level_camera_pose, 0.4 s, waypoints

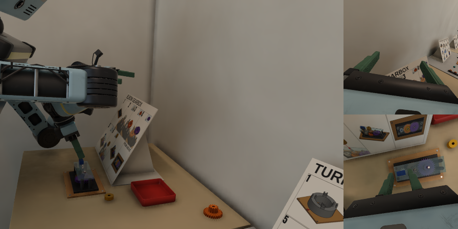R -299 337 938, 35 93 16, 41 0 -91, 39. L -184 79 1153, 96 6 -28, -28 18 -94, 110. Base. Camera 428, 1 19 98, 100 -7 0
R425584485535593516541500409039 L454520538596506472472518406110 B500500500

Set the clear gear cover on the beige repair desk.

R426590485534593515541500409039
